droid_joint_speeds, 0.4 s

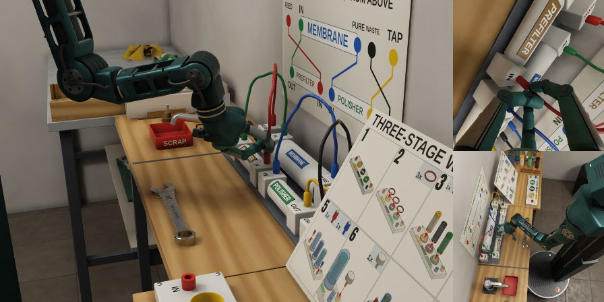R joints 46 8 95 11 -93 -42, 463 -251 87, 81 -3 -59, 59 -5 81, 11, tips 0 18 127, 11 6 149, -10 6 149. Torso joints 756. Base. Camera -184 -1300 538, 44 83 -34, 88 -48 -3

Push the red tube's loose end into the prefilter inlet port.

[0.00, 0.01, -0.02, 0.00, 0.00, 0.00, 0.87, 0.000, 0.000, 0.008, -0.011, -0.006, 0.007, 0.011, -0.006, 0.007, -0.001, 0.000, 0.000, 0.000]
